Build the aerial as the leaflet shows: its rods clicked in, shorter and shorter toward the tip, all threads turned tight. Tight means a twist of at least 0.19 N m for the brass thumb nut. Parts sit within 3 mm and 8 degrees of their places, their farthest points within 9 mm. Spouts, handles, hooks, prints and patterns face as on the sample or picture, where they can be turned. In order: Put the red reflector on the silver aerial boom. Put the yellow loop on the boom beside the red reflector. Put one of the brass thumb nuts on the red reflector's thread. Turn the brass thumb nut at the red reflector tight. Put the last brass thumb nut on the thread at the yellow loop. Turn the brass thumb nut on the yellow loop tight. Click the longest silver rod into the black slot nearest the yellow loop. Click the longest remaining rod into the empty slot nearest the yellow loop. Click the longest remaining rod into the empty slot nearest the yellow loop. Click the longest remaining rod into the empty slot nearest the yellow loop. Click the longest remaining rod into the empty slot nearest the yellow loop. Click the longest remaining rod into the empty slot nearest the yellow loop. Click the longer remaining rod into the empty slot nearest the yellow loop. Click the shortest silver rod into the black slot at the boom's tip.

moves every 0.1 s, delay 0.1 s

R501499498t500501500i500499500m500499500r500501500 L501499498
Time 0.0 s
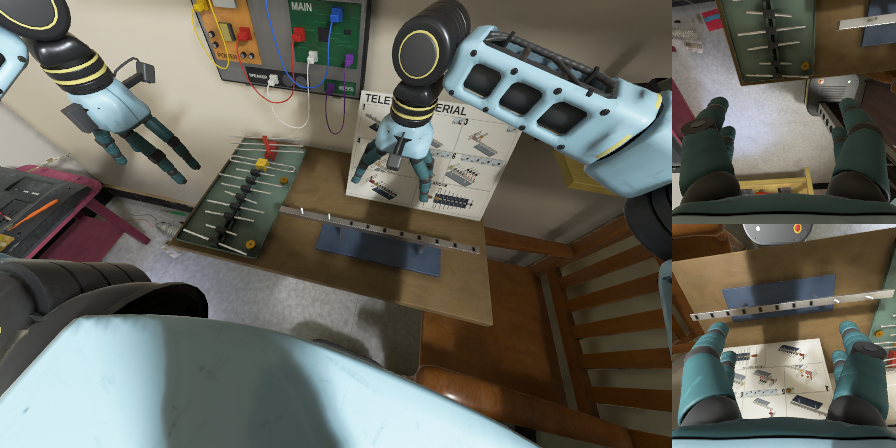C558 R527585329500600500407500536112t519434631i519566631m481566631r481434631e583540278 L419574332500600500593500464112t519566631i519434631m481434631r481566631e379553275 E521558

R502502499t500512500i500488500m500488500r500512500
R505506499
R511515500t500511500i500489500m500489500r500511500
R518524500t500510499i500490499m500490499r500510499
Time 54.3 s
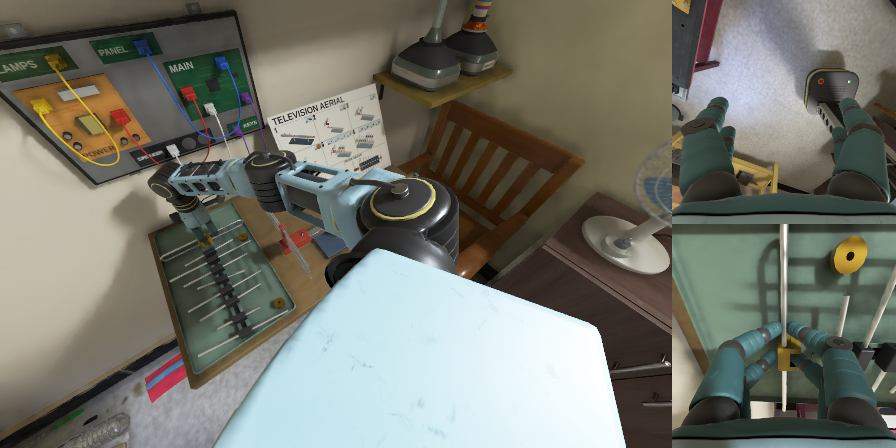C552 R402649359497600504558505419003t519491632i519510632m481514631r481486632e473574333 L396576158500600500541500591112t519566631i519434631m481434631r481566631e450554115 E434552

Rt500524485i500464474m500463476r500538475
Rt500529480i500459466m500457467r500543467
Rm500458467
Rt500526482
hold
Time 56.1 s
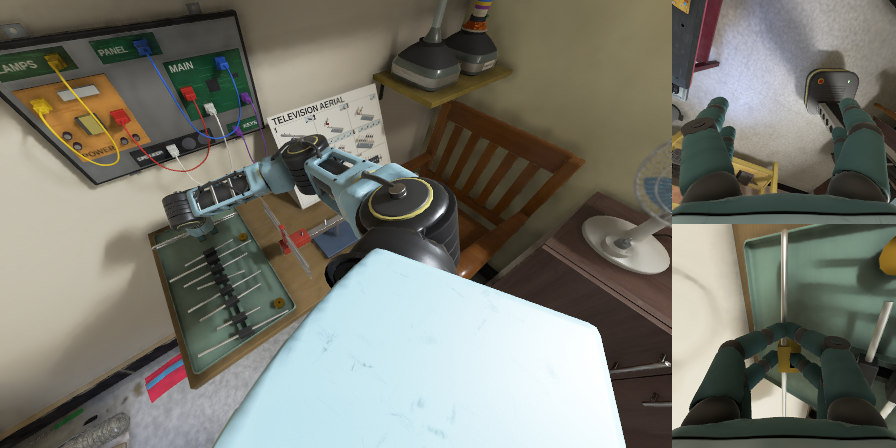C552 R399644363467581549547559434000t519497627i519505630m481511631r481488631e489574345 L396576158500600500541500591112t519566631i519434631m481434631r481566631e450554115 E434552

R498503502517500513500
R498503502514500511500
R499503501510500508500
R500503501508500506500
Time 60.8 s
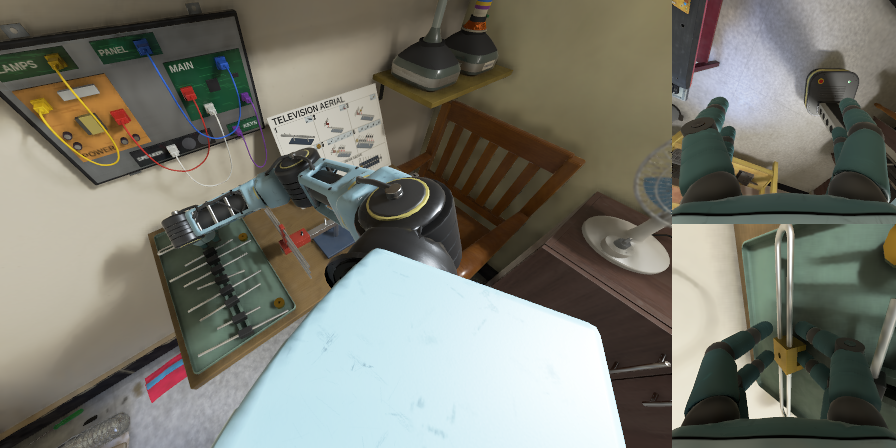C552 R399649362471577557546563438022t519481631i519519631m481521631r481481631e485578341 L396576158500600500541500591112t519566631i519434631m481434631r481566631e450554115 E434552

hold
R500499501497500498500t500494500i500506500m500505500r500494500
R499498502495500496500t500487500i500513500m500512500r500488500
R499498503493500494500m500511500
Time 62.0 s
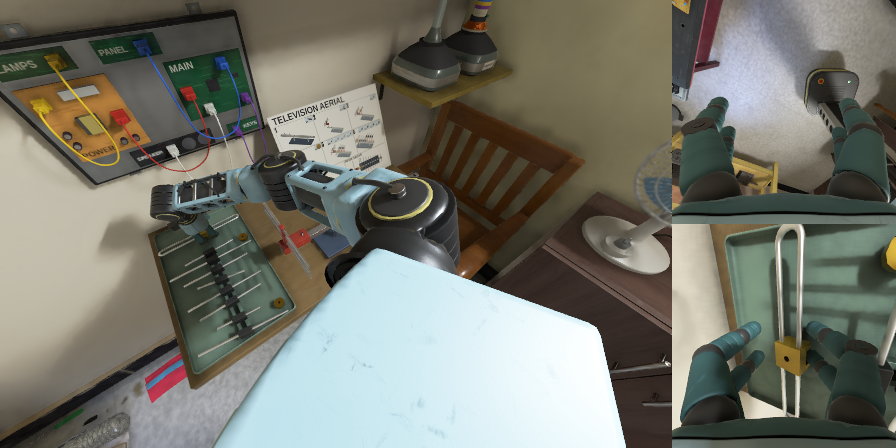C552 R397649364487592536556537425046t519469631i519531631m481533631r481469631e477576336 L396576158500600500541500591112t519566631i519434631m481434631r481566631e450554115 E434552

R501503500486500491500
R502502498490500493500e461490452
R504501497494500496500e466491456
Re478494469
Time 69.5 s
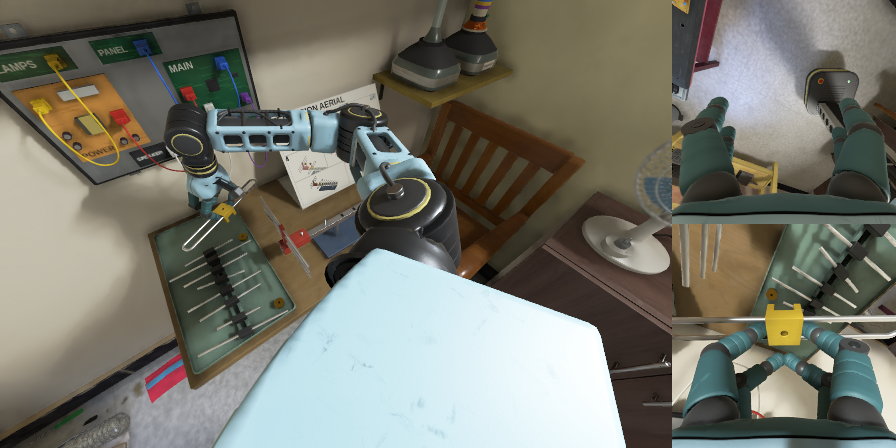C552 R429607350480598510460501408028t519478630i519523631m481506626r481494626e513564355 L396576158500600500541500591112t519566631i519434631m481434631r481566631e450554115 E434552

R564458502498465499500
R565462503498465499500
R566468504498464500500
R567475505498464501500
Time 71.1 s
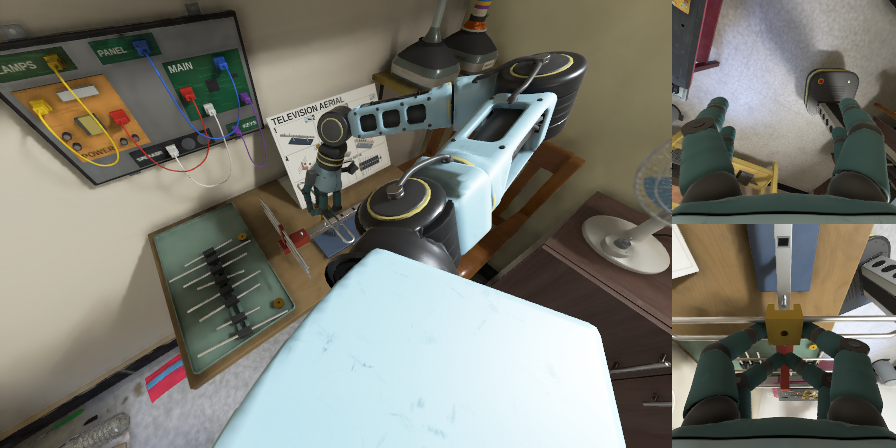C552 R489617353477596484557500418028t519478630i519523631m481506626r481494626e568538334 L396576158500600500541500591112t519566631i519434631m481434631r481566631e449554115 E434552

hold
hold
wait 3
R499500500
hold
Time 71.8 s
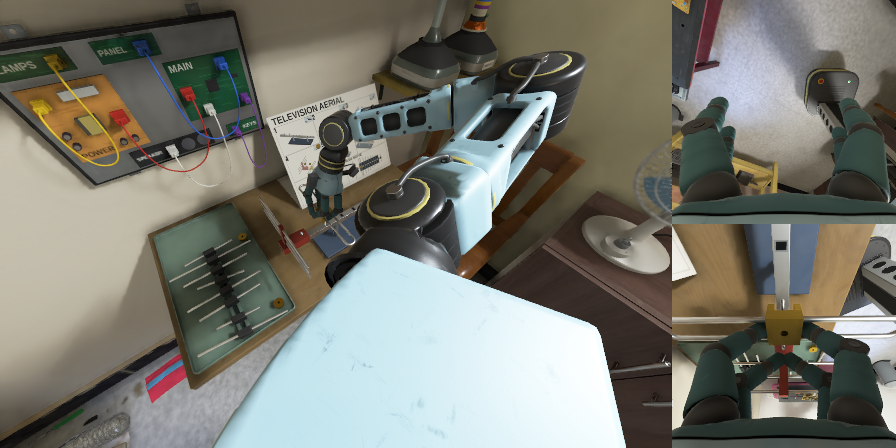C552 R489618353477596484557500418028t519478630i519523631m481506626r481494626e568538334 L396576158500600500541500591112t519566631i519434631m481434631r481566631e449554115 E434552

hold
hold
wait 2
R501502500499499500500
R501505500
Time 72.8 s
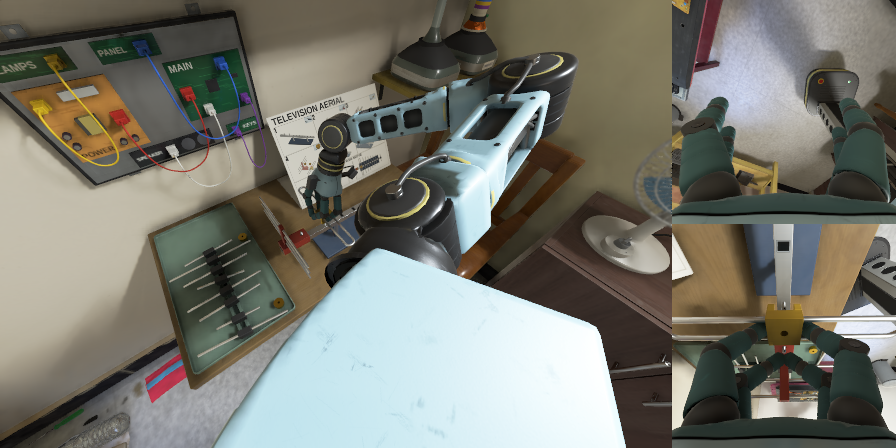C552 R489620354477596483558499419028t519478630i519523631m481506626r481494626e567539335 L396576158500600500541500591112t519566631i519434631m481434631r481566631e449554115 E434552

R501507500
R501507500
R501507499
R501506499
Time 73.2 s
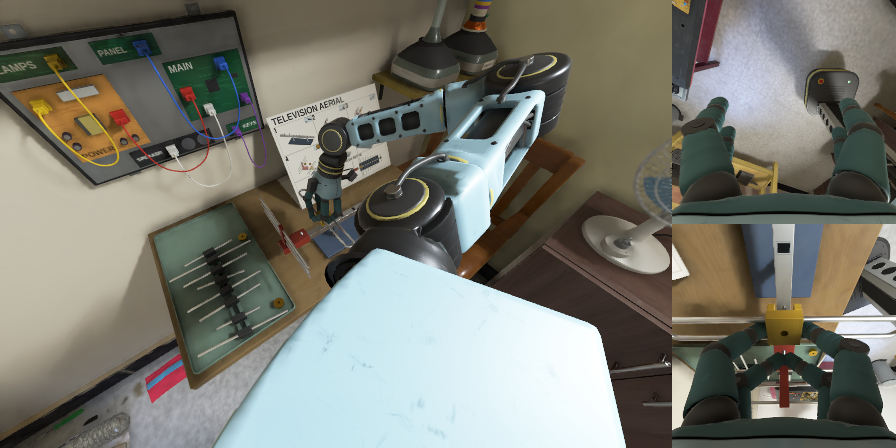C552 R489623354477596482558499419028t519478630i519523631m481506626r481494626e566539336 L396576158500600500541500591112t519566631i519434631m481434631r481566631e449554115 E434552

R501506499
R500506500
R500507500
R500507500
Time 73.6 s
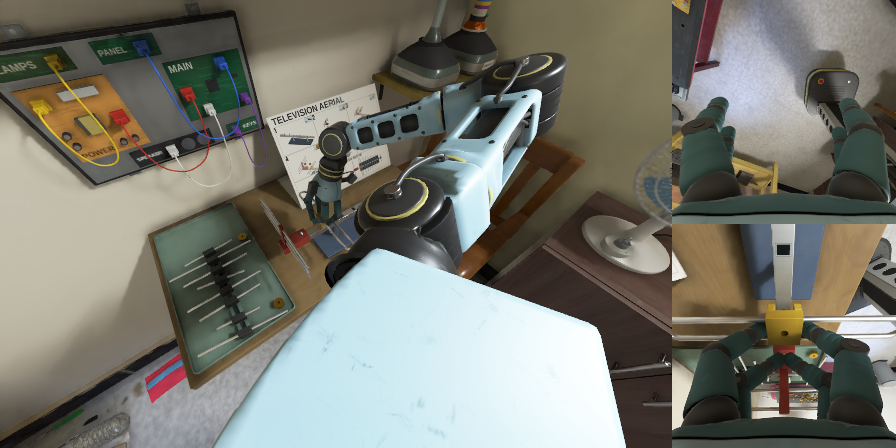C552 R489625354477596482558499419028t519478630i519523631m481506626r481494626e565539337 L396576158500600500541500591112t519566631i519434631m481434631r481566631e449554115 E434552

R501507499
R501507499
R501507500
R501507500
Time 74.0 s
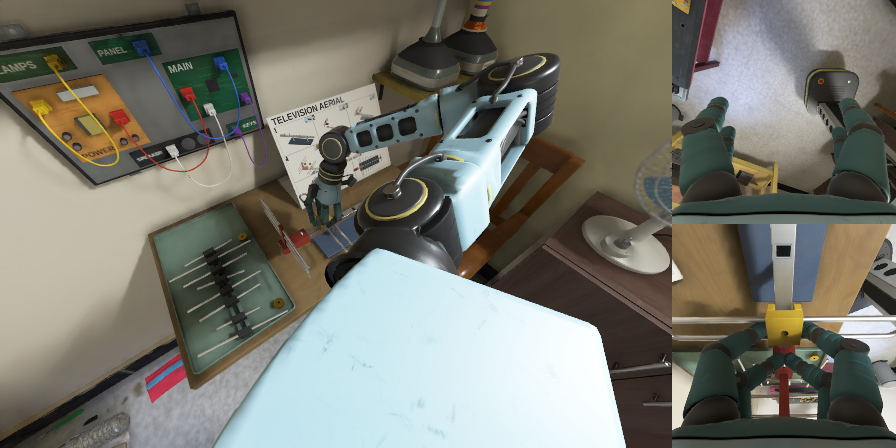C552 R489627353477596482558499419028t519478630i519523631m481506626r481494626e565540338 L396576158500600500541500591112t519566631i519434631m481434631r481566631e449554115 E434552

R501507500
R501506500
R501505500
R500504499
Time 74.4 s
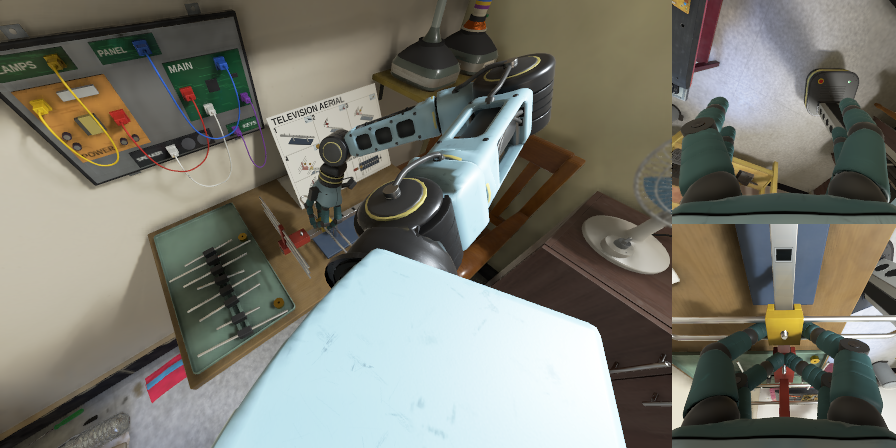C552 R489629354477596482558499419028t519478630i519523631m481506626r481494626e564540338 L396576158500600500541500591112t519566631i519434631m481434631r481566631e449554115 E434552

R500504499
R500503499
R501503500
R501502500
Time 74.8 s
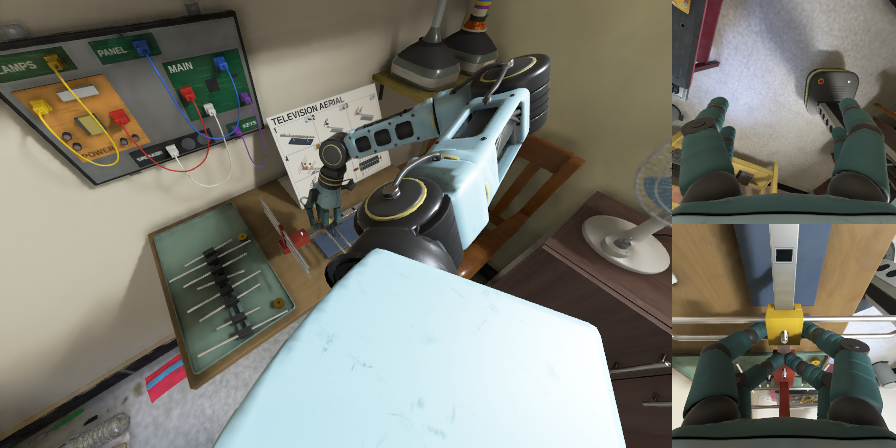C552 R489631353477596482558499419028t519478630i519523631m481506626r481494626e563540339 L396576158500600500541500591112t519566631i519434631m481434631r481566631e449554115 E434552

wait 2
Rt500508498i500487496m500497499r500503499
Rt500499500i500500501m500499500r500499500
Rt500498500i500502500m500502500r500498500
Rt500496500i500504500m500504500r500496500
Rt500490500i500510499m500517502r500484502
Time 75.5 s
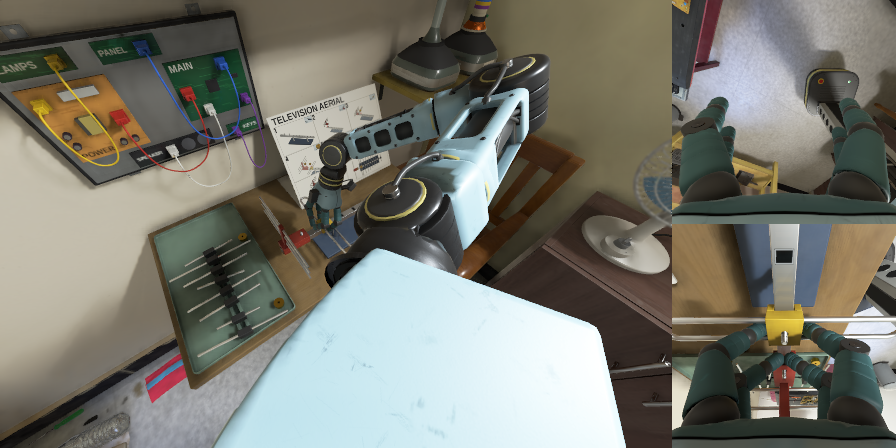C552 R489631354477596482558499419033t519476630i519525632m481508626r481492626e563541339 L396576158500600500541500591112t519566631i519434631m481434631r481566631e449554115 E434552

Rt500486501i500513500m500521504r500479504
Rt500492501i500507500m500520504r500480504
Rt500498500i500502500m500514502r500486502
Rm500508501r500492501
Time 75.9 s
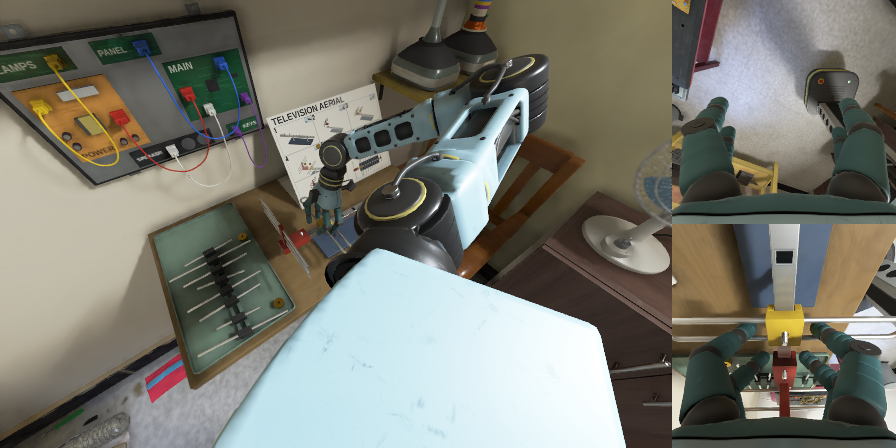C552 R489631354477596482558499419054t519465631i519535631m481527630r481473630e563541339 L396576158500600500541500591112t519566631i519434631m481434631r481566631e449554115 E434552

Rr500495501
hold
Rm500502500
Rr500499500
R500498499
hold
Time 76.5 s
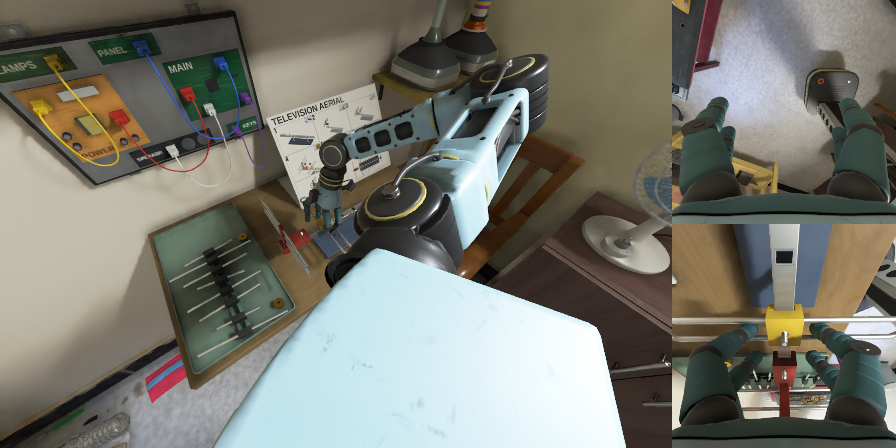C552 R489631354477596482558499419052t519466631i519534631m481533631r481467631e563541339 L396576158500600500541500591112t519566631i519434631m481434631r481566631e449554115 E434552

hold
R501498500
R501496500
R501493500
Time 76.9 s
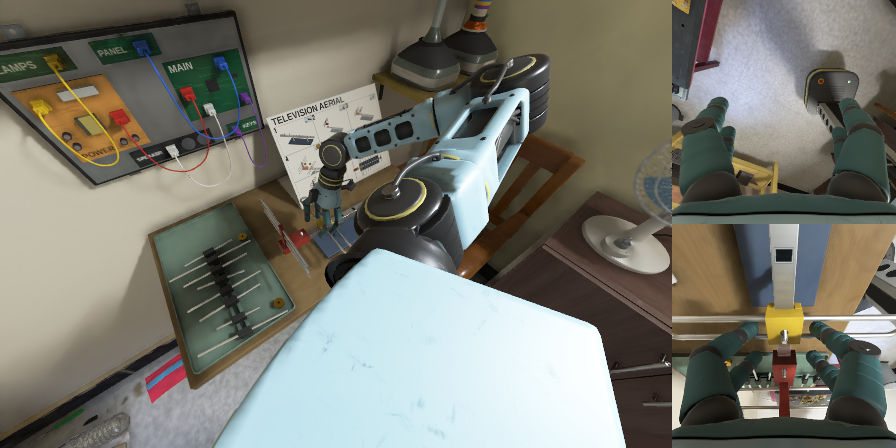C552 R489631353477596482558499419052t519466631i519534631m481534631r481466631e563540339 L396576158500600500541500591112t519566631i519434631m481434631r481566631e449554115 E434552

R501488500
R500484500
R500481500
R501482500
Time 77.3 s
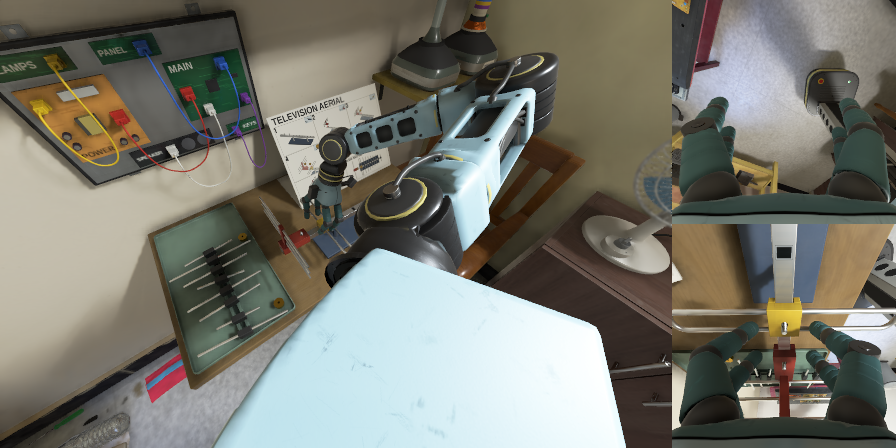C552 R489627354477596482558499419052t519466631i519534631m481534631r481466631e564540338 L396576158500600500541500591112t519566631i519434631m481434631r481566631e449554115 E434552

R501485499
R501491499
hold
hold
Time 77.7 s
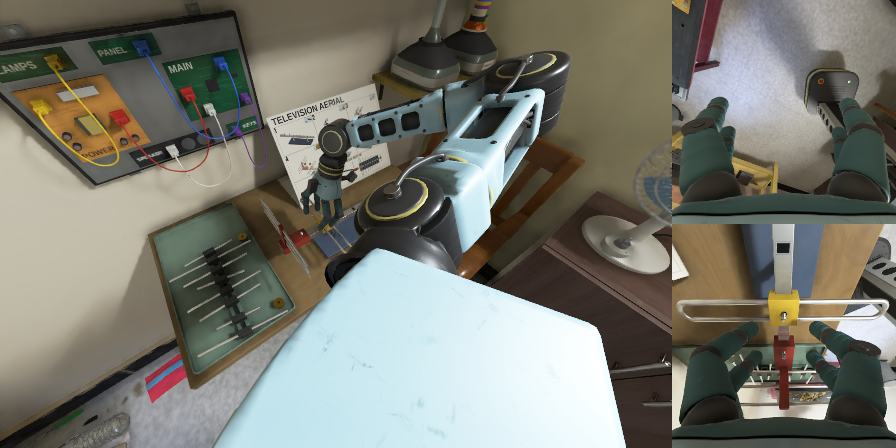C552 R489623354477596482558499419052t519466631i519534631m481534631r481466631e566539337 L396576158500600500541500591112t519566631i519434631m481434631r481566631e449554115 E434552

hold
R499494500t500505500i500495500m500495500r500505500
R496489500500502499500
R487480501500506498500t500505500i500495500r500505500e497505504
R477473502499510496500t500504500i500495500m500496500r500505500
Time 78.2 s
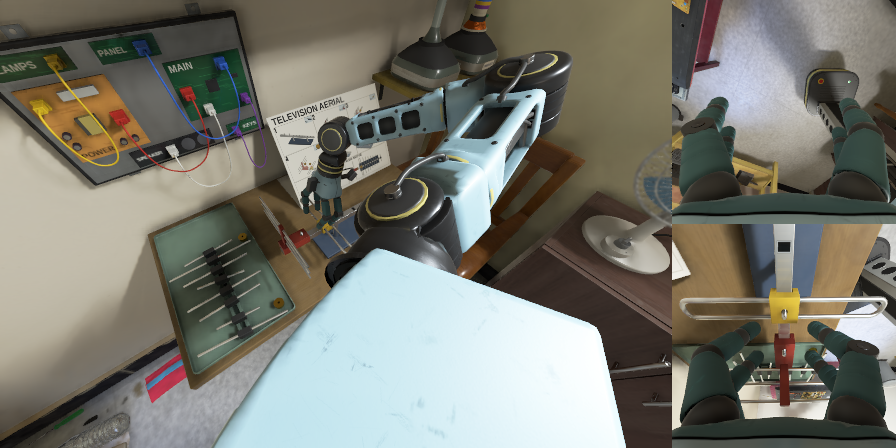C552 R488621354477596482558499418046t519469631i519531631m481531631r481469631e566539336 L396576158500600500541500591112t519566631i519434631m481434631r481566631e449554115 E434552

R463467503499516494500i500495499m500496500r500505499
R451465505499521492500t500507498i500488497m500488498r500512497
R440466505500526490500t500503500i500496499m500496500r500504499
R434468506501529490500t500499501i500501501m500501501r500498501
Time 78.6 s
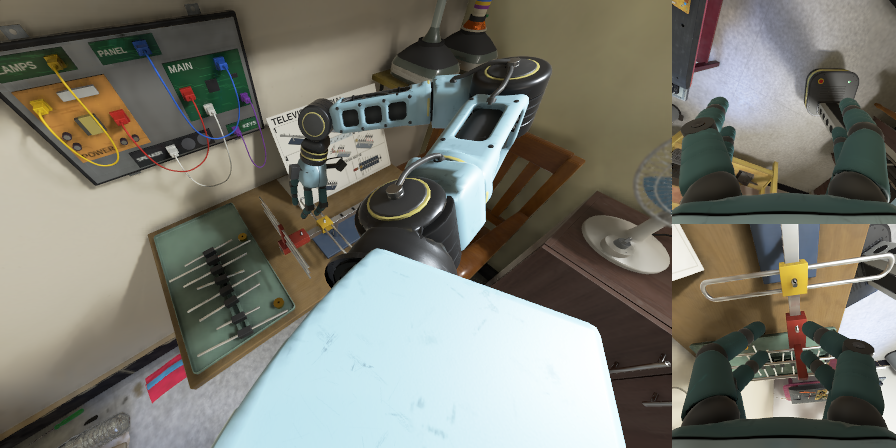C552 R479612355481597485545495411035t519474631i519525630m481526630r481475630e560542342 L396576158500600500541500591112t519566631i519434631m481434631r481566631e449554115 E434552

R430474506501530490500t500497501m500504501
R429481506502532491500r500496501
R428492506502532491500
R428503505503533491500i500501500
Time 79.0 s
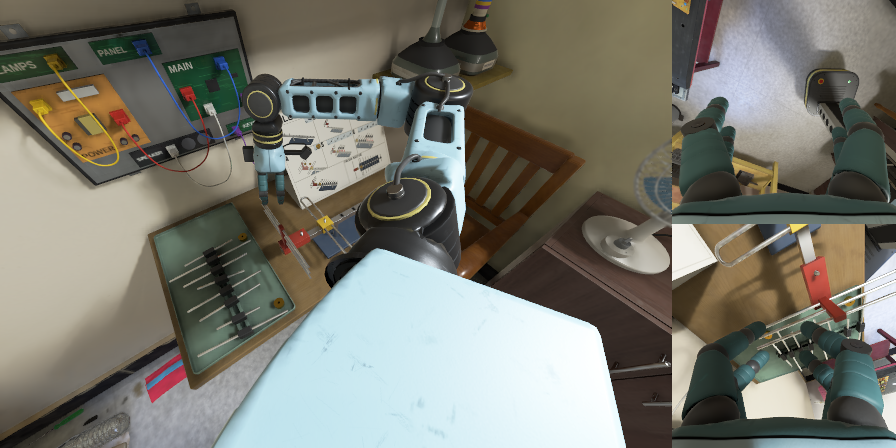C552 R458604357488599490515492401035t519474631i519525631m481526631r481474631e540551353 L396576158500600500541500591112t519566631i519434631m481434631r481566631e449554115 E434552

R431518505504531492500e418525502
R435533504505529493500e424520495
R445549504505525494500
R455562503504521495500
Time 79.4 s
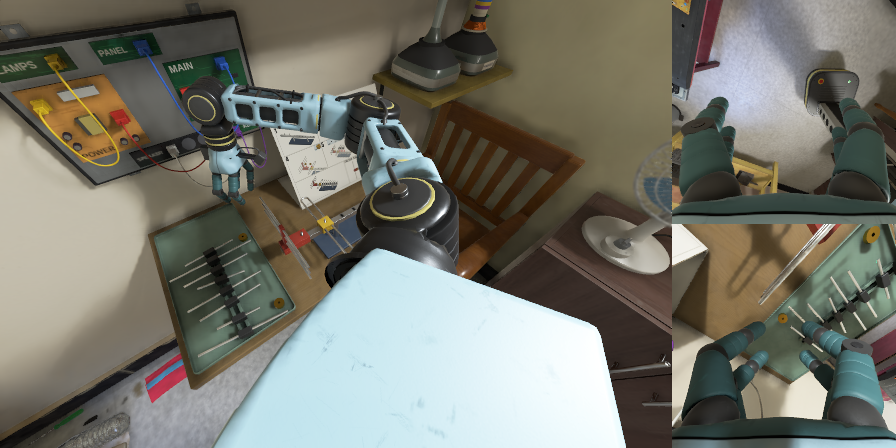C552 R436607360496600495480494402036t519473631i519526631m481526631r481474631e514560355 L396576158500600500541500591112t519566631i519434631m481434631r481566631e450554114 E434552

R468568503504515497500
R479569502503510499500
R489561502503506500500
R495550501
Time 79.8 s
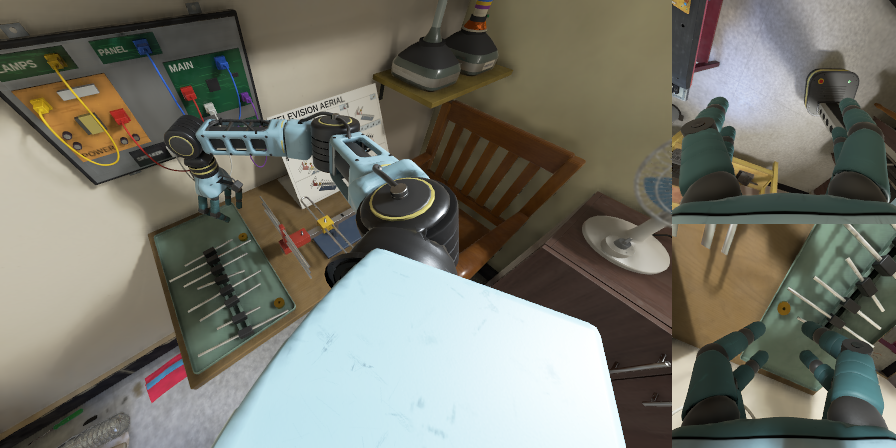C552 R424626361501600498461499408037t519473631i519526631m481526631r481474631e500567351 L396576158500600500541500591112t519566631i519434631m481434631r481566631e450554115 E434552

R499538501
R501528501
R501517501
R502509500
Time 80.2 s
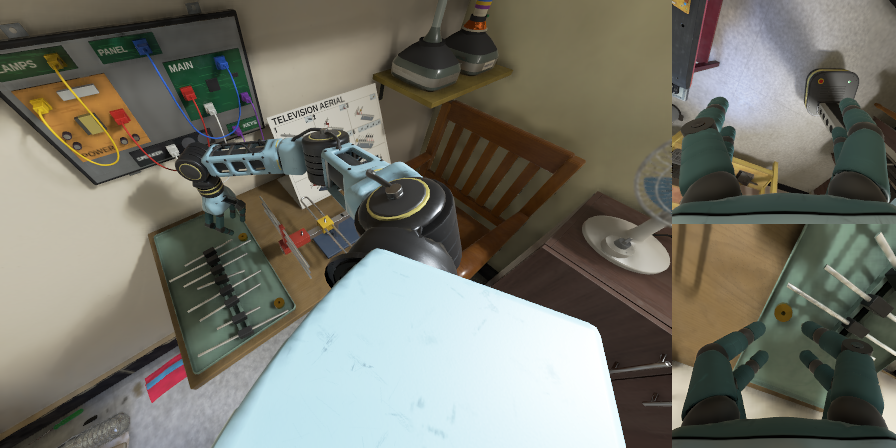C552 R422640361501600500459500409037t519473631i519526631m481526631r481474631e496572349 L396576158500600500541500591112t519566631i519434631m481434631r481566631e450554115 E434552

hold
hold
R501500500
hold
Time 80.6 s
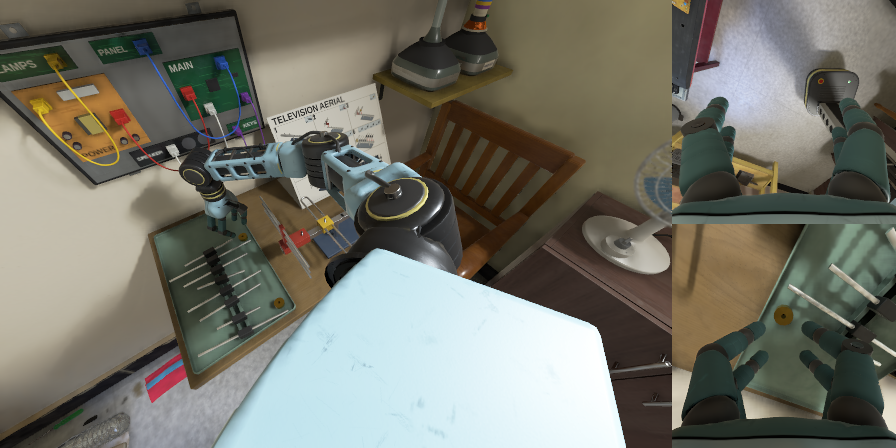C552 R422643361500600500459500409037t519473631i519526631m481526631r481474631e496573348 L396576158500600500541500591112t519566631i519434631m481434631r481566631e450554115 E434552

R501500500500501500500t500506500i500495500m500495500r500505500
R501500500500503500500t500510500
R502501499500505500500t500505500i500495500r500505500
R503503499500510500500t500505500i500495500m500495500r500505500
R505505498500515500500i500495500m500495500r500505500
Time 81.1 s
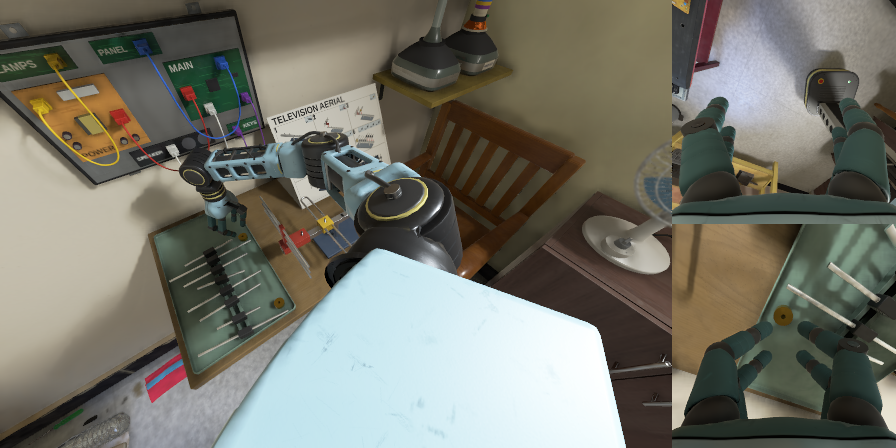C552 R422643361500600500456500410025t519481631i519521631m481522631r481478631e496573348 L396576158500600500541500591112t519566631i519434631m481434631r481566631e450554115 E434552

R506506498500519500500r500505500
R506507497500521500500t500504499i500494498m500494498r500506498
R506507497500521500500t499500500i500499500m500499500r500501500
R506507497500521500500
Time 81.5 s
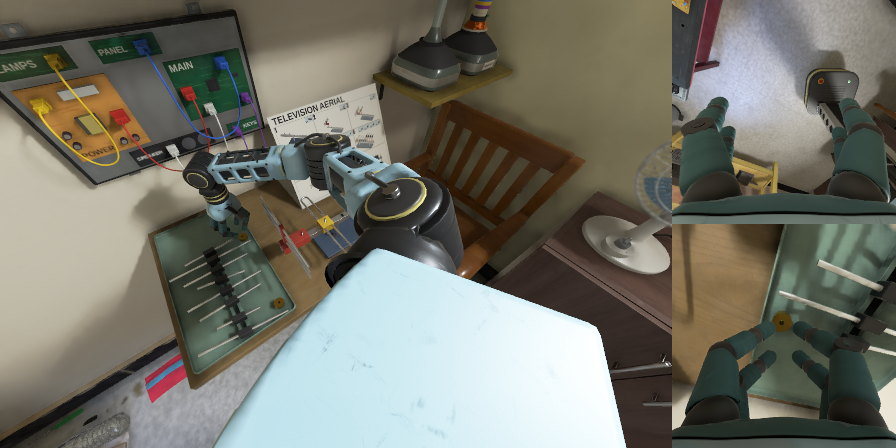C552 R424645360500600500439500421016t519484631i519516631m481516630r481484630e498574348 L396576158500600500541500591112t519566631i519434631m481434631r481566631e450554115 E434552

R507507497500521500500t500499501i500501501m500501501r500499501
R506506497500520500500
R505506498500516500500
R504508498500512500500
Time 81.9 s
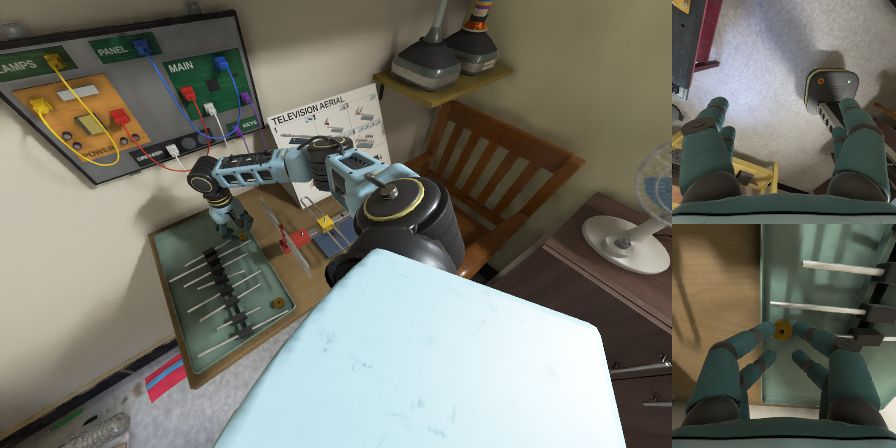C552 R425647359501600500423501436017t519483631i519517631m481517631r481483631e499576348 L396576158500600500541500591112t519566631i519434631m481434631r481566631e450554115 E434552

R503512499
R502516499500504501500
R501516500e496502498
R501513500e496502498
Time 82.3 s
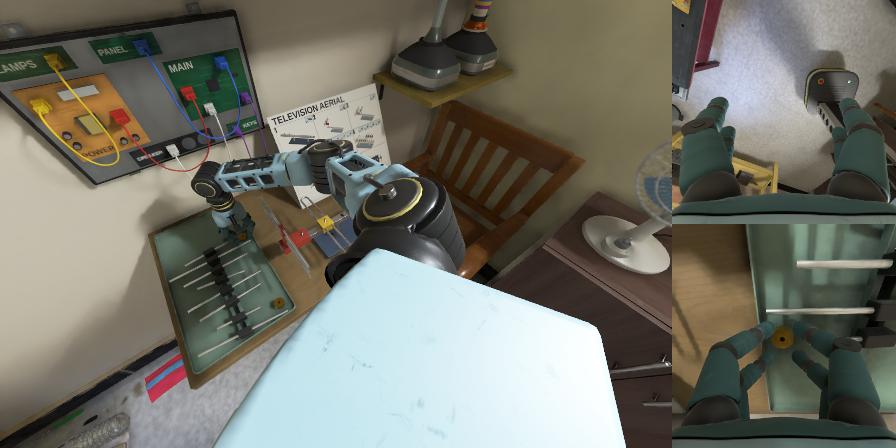C552 R426651359500600500418501443017t519483631i519517631m481517631r481483631e499577348 L396576158500600500541500591112t519566631i519434631m481434631r481566631e450554115 E434552

R501508500
hold
hold
hold
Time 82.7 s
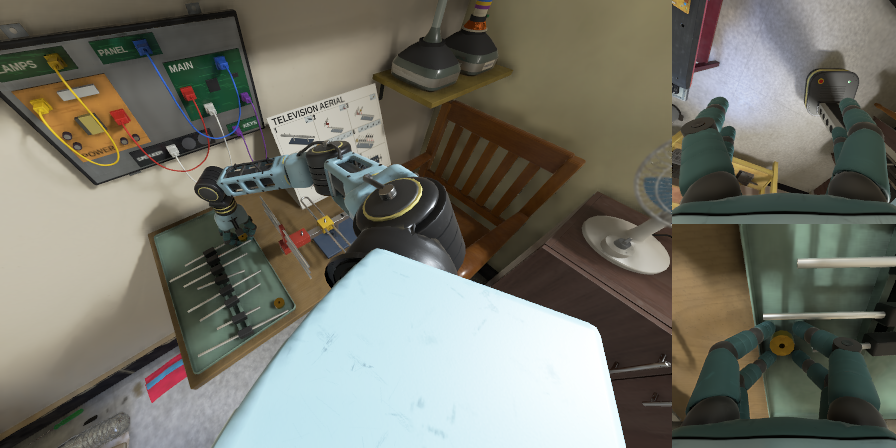C552 R426654359500600500418500443017t519483631i519517631m481517631r481483631e499578348 L396576158500600500541500591112t519566631i519434631m481434631r481566631e450554115 E434552

hold
Rt500506500i500494500m500495500r500505500
hold
Rt500506500i500494500m500495500r500505500
Rt500506500i500494500m500495500r500505500
Rt500506500i500494500m500495500r500505500
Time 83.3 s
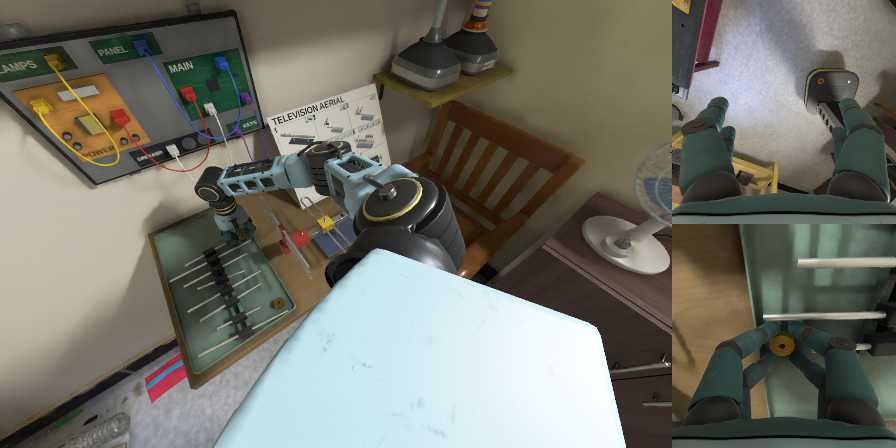C552 R426654359500600500418500443007t519489632i519512631m481513631r481487631e499578348 L396576158500600500541500591112t519566631i519434631m481434631r481566631e450554115 E434552

Rt500506500i500494500m500495500r500505500
Ri500499500m500495500r500501500
Rt500503499i500497499m500498499r500502499
Rt500506497i500491496m500493497r500508497
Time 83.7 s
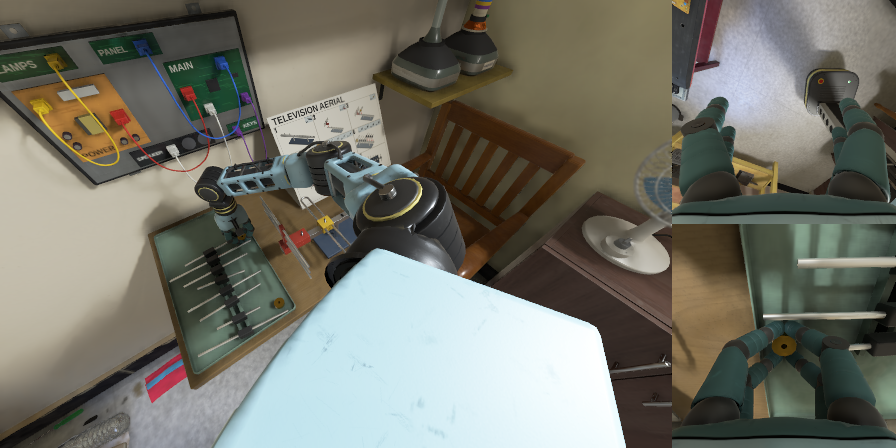C552 R426654359500600500418500443000t519494632i519508632m481509632r481491632e499578348 L396576158500600500541500591112t519566631i519434631m481434631r481566631e450554115 E434552

Rt500509495i500485493m500488494r500514494
Rt500510494i500483491m500485492r500516492
Rt500510495i500483492
hold
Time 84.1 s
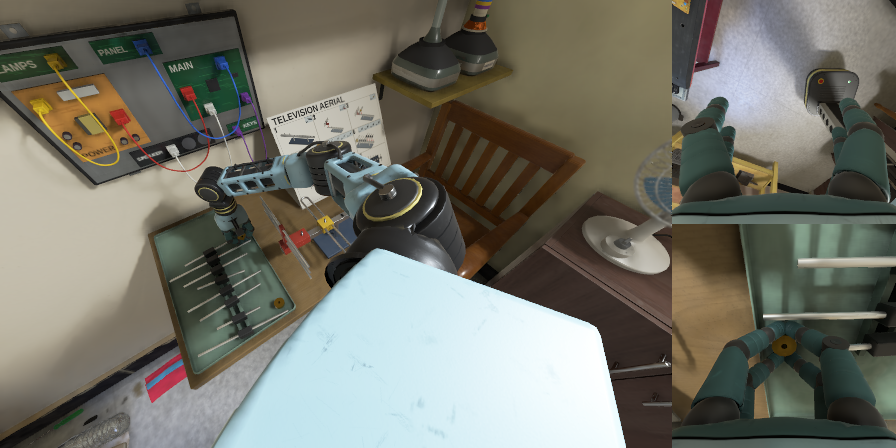C552 R426654359500600500418500443000t519496631i519507632m481506630r481494631e499578347 L396576158500600500541500591112t519566631i519434631m481434631r481566631e450554115 E434552

Rm500487494
hold
hold
R501494500
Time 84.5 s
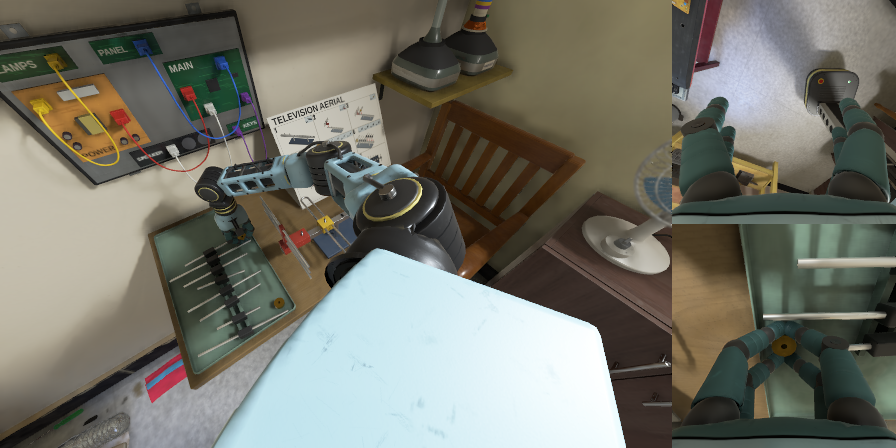C552 R426654359500600500418500443000t519496631i519507631m481506630r481494630e499578348 L396576158500600500541500591112t519566631i519434631m481434631r481566631e450554115 E434552

R501487500
R500475499
R499463498499501500500
R500448495499504500500
